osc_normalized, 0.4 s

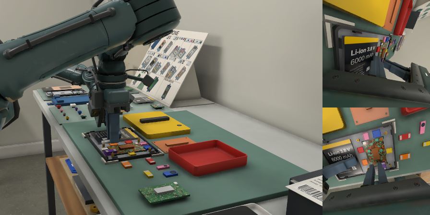R 370 31 51, 0 0 -100, 0 -100 0, 11. L 398 93 35, 2 -84 -54, -1 -54 84, 0. Base. Camera 118 -780 341, 41 88 -25, 91 -42 2

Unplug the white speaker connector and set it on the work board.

[-0.103, -0.477, 0.013, 0.012, 0.003, 0.001, 1.00, 0.000, 0.000, 0.000, 0.000, 0.000, 0.000, 1.00, 0.000, 0.000, 0.000]
